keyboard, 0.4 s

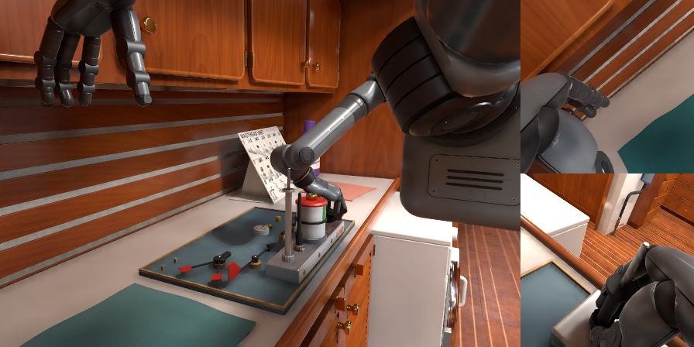R 190 325 1016, 9 95 31, 99 -4 -15, 17, tips 16 30 122, 25 64 124, 6 64 123, -13 41 63. L -181 -7 444, 0 100 1, 87 1 -50, 96, tips 17 13 122, 29 -106 123, 6 -107 125, -18 -107 121. Base. Camera 390, 0 20 98, 100 1 0

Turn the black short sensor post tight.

R> a1 w2 e51 x16 thumb 0 -5 3 index 0 2 1 middle 0 3 1 ring 0 0 -3 B 0 0 0.1
